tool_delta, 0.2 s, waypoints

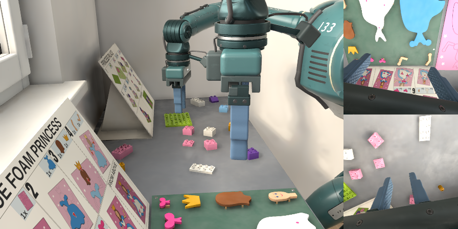R 11 312 980, 0 100 0, -23 0 -97, 33. L 88 192 474, 0 100 0, -20 0 -98, 110. Base. Camera 461, -1 32 95, 100 4 0

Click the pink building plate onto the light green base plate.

R504467540500500501496 L500500500 B500500500
